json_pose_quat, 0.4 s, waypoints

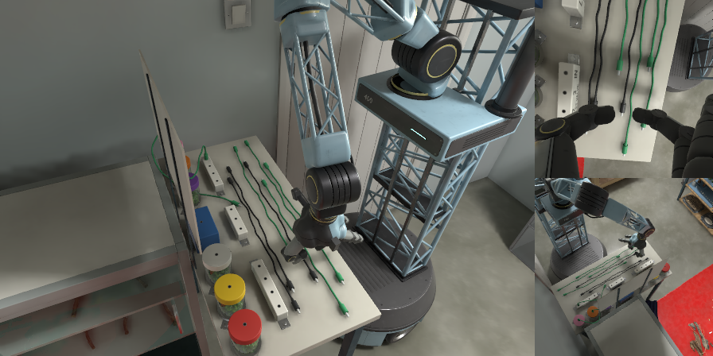R 546 228 934, -5 -18 -98, -100 -2 5, 25, tips 0 -25 157, 30 125 157, 0 23 160, -30 124 157. Camera 910 665 1678, -36 -65 -67, -88 47 1
{"arm": {"position": [0.546, 0.228, 0.934], "rotation": [0.081, 0.711, -0.697, 0.046], "gripper": 0.025, "thumb": [0.000, -0.025, 0.157], "index": [0.030, 0.125, 0.157], "middle": [0.000, 0.023, 0.160], "ring": [-0.030, 0.124, 0.157]}}

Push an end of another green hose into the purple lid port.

{"arm": {"position": [0.528, 0.340, 0.898], "rotation": [-0.035, 0.677, -0.731, -0.072], "thumb": [0.000, -0.025, 0.158], "index": [0.030, 0.125, 0.156]}}
